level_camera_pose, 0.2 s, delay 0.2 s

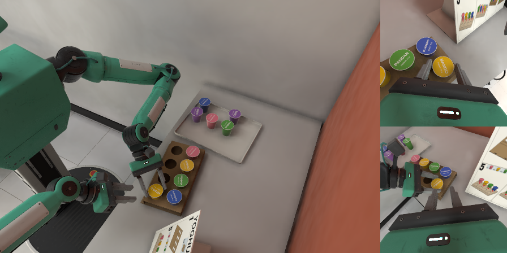R -195 827 417, 72 64 27, 35 0 -94, 32. L -130 921 480, 31 68 -67, -90 -1 -43, 60. Base. Camera 982, 0 77 64, 100 1 0
R451707354572564527535500406032 L467730370531568433410499457060 B500500500

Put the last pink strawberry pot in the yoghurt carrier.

L467729370531568433410500457060
